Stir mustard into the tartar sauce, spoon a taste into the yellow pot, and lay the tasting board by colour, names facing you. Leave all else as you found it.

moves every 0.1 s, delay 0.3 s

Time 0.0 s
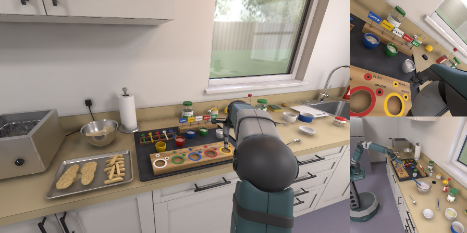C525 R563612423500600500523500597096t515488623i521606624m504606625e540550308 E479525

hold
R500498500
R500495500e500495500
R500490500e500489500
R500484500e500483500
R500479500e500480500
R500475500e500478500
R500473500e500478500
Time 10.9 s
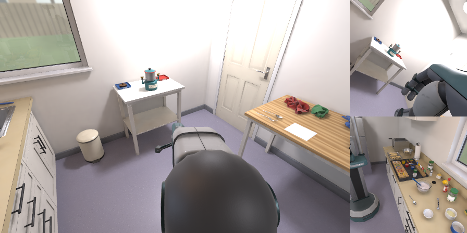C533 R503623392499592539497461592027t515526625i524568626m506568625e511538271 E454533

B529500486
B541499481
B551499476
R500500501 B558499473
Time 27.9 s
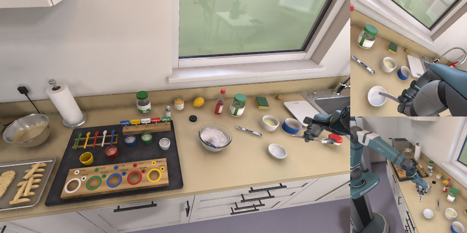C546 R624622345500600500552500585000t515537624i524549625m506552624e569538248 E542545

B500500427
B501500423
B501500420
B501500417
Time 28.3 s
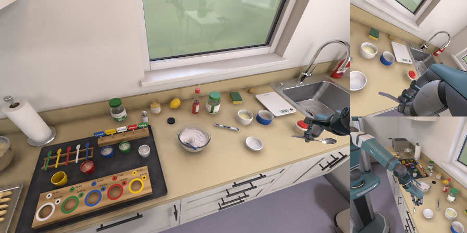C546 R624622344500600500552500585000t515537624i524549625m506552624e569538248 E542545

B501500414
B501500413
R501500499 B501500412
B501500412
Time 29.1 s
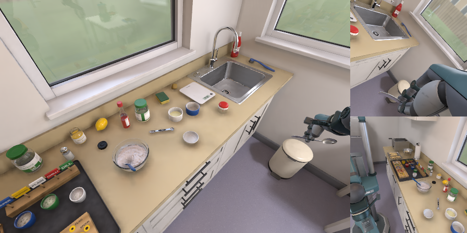C546 R624622344500600500552500585000t515537624i524549625m506552624e569538248 E542545

R500500500 B502501429
B501501434
Ri500499499 B501501440
B501501448
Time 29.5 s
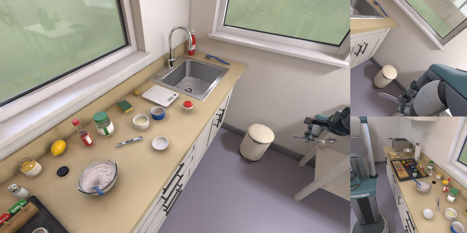C545 R624622344500600500552500585000t514536624i523548625m506552624e569538248 E542545

R499499500 B501501456
B500501464
B501501472
R500500500 B501501481
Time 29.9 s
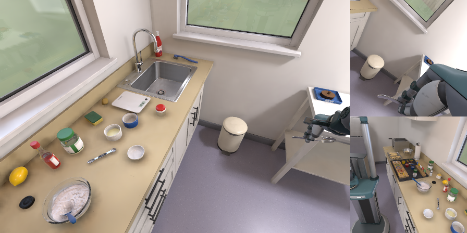C545 R624622345500600500552500585000t514536624i524547625m506552624e569538248 E542545

B501501489
R499500501500500500500 B497501497
R499499500 B488501505
B475501513
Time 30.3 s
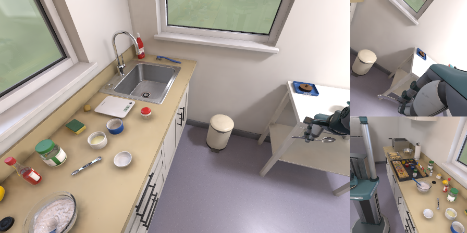C545 R624622345500600500552500585000t514536624i524547625m506552624e569538248 E542545

B461500524
R497498498 B450499533
Rt503512497 B441498536
B436497537
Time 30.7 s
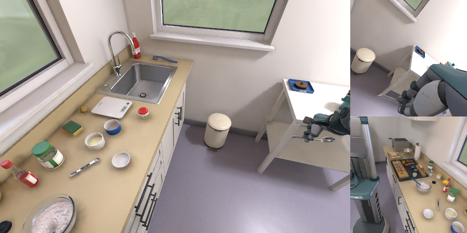C546 R624622345500600500552500585000t514536624i524547625m506552624e568538247 E542545

B433497537
B434497534
B437497531
B444497528
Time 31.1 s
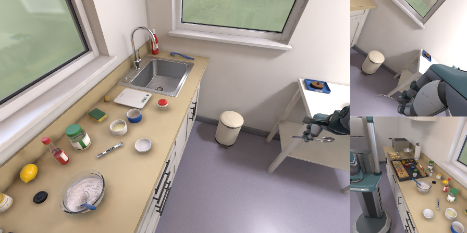C546 R624622345500600500552500585000t514536625i524547625m506552624e569538248 E542545

B453497523
R501501501 B466497517
R502502501 B479498510
hold
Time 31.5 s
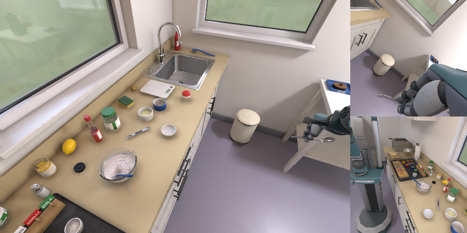C545 R624622345500600500552500585000t514536625i524547625m506552624e569538248 E542545

Rt503513496i499500500 B499498503
B501498510
B500498519
R499498499 B500498527
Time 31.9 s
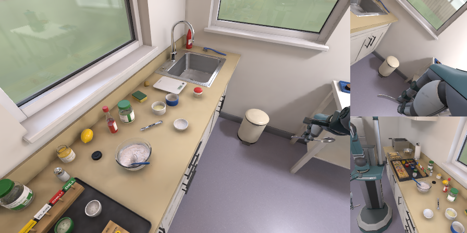C545 R624622345500600500552500585000t514536625i524547625m506552624e569538248 E542545

R500499500i500497499 B500498536
R500500501 B500498543
B500498550
B500498556
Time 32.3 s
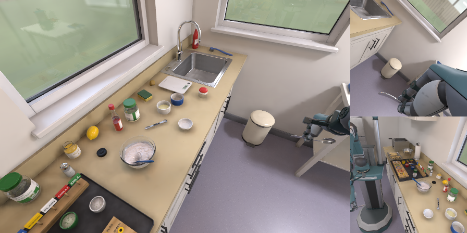C545 R624622345500600500552500585000t515537625i523549625m506552624e569538248 E542545

B500498563
R500500500 B500498568
B500498573
B500498577
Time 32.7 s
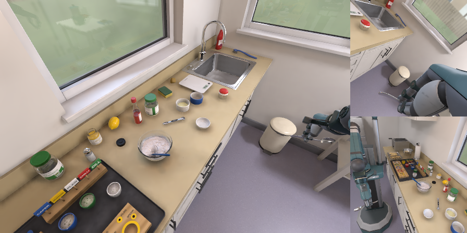C545 R624622345500600500552500585000t515537625i524549625m506552624e569538248 E542545

B500498580
B501498583
R499500500 B501498586
B501498589
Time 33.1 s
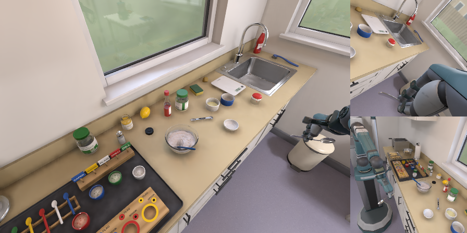C546 R623622345500600500552500585000t515537625i524549625m506552624e569538248 E542545

B501498590
B501498589
B501498589
B501497587
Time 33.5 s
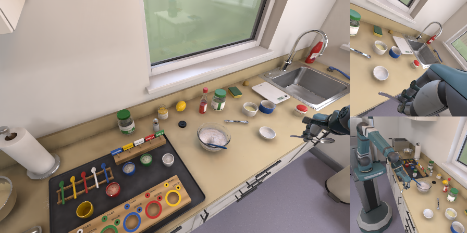C546 R623622345500600500552500585000t515537625i524549625m506552624e569538248 E542545

B501497585
B501497583
B501497579
B500497575
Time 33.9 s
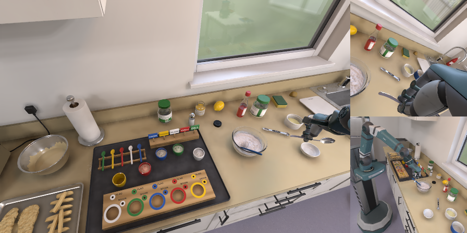C546 R623622345500600500552500585000t515537625i524549625m506552624e569538248 E542545

B500497571
R500499500t501512496 B501497565
B501497559
R501500500 B501497554
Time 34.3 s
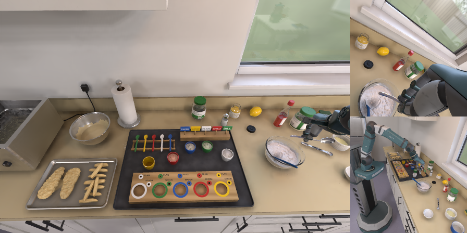C546 R623622345500600500552500585000t515537625i524549625m506552624e569538248 E542545

B501497547
R500500499 B501497538
B502497532
R501500500 B502497524
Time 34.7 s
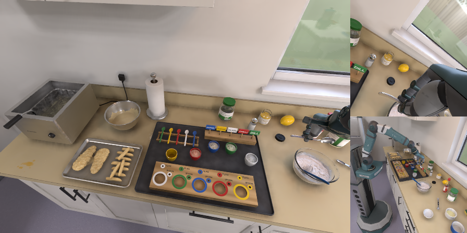C546 R623622345500600500552500585000t515537625i524549625m506552624e569538248 E542545

B502497517
R501500500 B502497509
hold
hold
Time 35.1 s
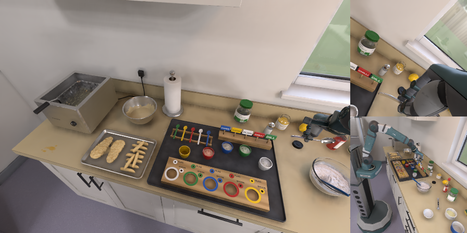C545 R624622345500600500552500585000t515537625i524549625m506552624e569538248 E542545

R500500500
hold
hold
hold
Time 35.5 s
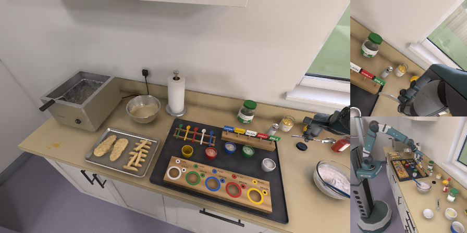C546 R624622345500600500552500585000t515537625i524549625m506552624e569538248 E542545

B500500500 E497500
E480500
E450499
E415499
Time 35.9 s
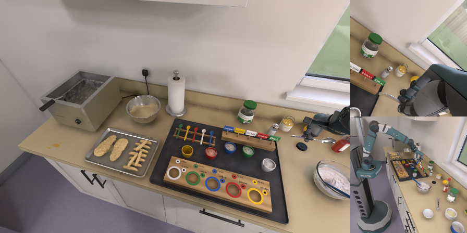C546 R624622345500600500552500585000t515537625i524549625m506552624e569538248 E542545

E387498
E374498
E379497
E402498
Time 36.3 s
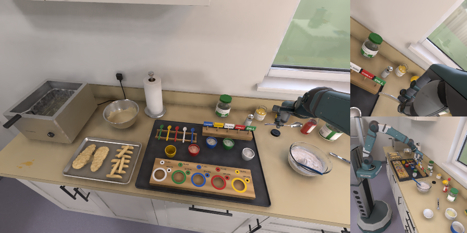C545 R597622368500600500533500594000t515537625i524549625m506552624e564538261 E530545

E438499
hold
hold
hold
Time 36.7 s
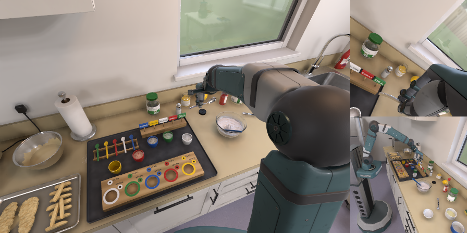C545 R523622396500600500486500599000t515537625i524549625m506552624e542538286 E502544

hold
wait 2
R499500505501503502500
R498500511501506505500
R497500520502511509500
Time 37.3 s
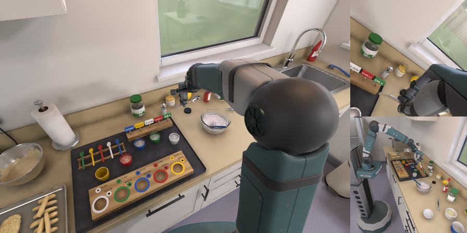C545 R511622397500600500479500598000t515537625i524549625m506552624e538538289 E498544

R495500528503515513500
R494500533504518516500
R494501535505518517500
R495501535505518518500
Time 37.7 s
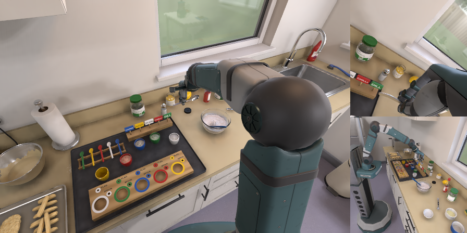C545 R510622401494600502487498599000t515537625i524549625m506552624e538539292 E498544

R495501534505518519500
R494501534505518519500
R494501534505517519500
R494502534504516520500
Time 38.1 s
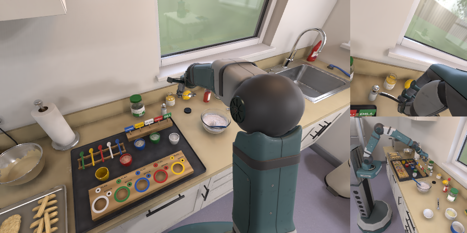C545 R506622416472595512514492599000t515537625i524549625m506552624e536543300 E498544

R494502534504516521500
R494502534505515521500
R494502535505514521500
R493502535504514522500
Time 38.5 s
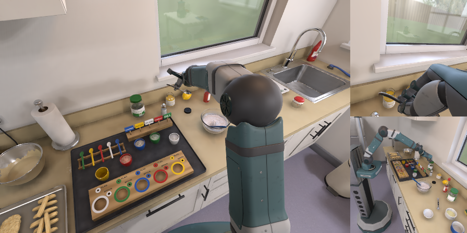C545 R503622430452584526540494592000t515537625i524549625m506552624e535548309 E498544

R493503535504513523500
R493503534504513523500
R493504534504512523500m499497499
R493507535504511523500
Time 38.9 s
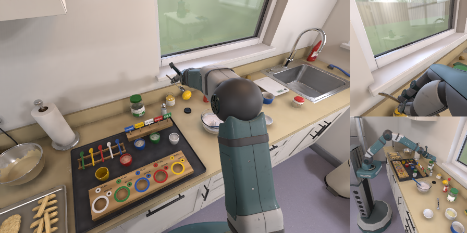C545 R499623445436565542558505581000t515537625i524549625m506552624e533556318 E498544

R493512536504511523500
R493518534503509522500
R494523530503508520500
R496527521503505514500
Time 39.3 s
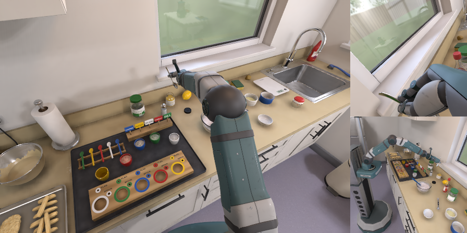C545 R495623460427540556567522571000t515537625i524549625m506553625e530567328 E498544

R499529513502503508500
R501527505501502504500
R501523501
R501514500
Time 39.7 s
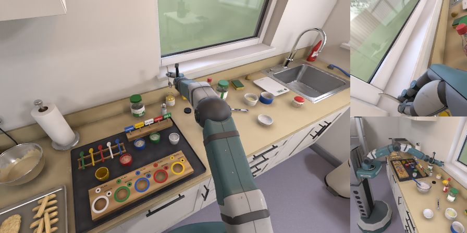C545 R492631472426518565566537565000t515537625i524549625m505553625e528584337 E498544

hold
hold
hold
hold
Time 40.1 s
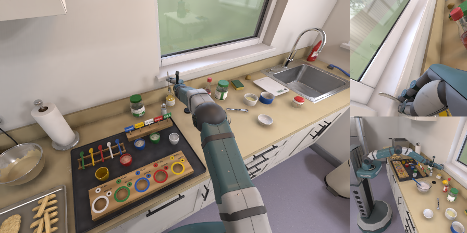C545 R492641474426514566566539564000t515537625i524549625m505553625e528590340 E498544

R500504499502500500500
R500508499505500500500
R499515498508499498500
R497520497509498495500
R497523497508497493500
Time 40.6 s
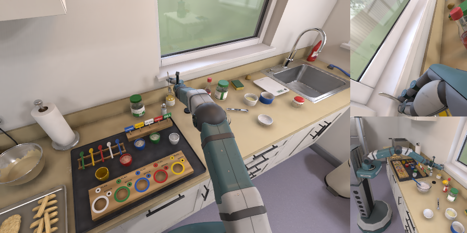C545 R492641474426514566566539565000t515537625i524549625m505553625e528591340 E498544

R497522498506498493500
R499521500504499495500
R501520500
R502518501
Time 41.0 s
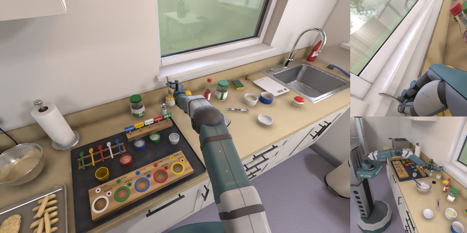C545 R491648473425511566566527570000t515537625i524549625m505553625e527596341 E498544

R502517500
R501513500499500501500
R500507499496501502500
R499501498492501505500
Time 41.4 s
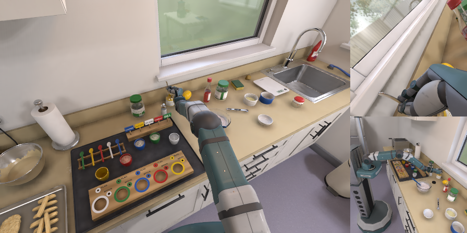C545 R491656473425512565566522572000t515537625i524549625m505553625e527602343 E498544

R499497498490502507500
R502494500491504510500
R505494502493505512500m500495498
R508493504494505513500
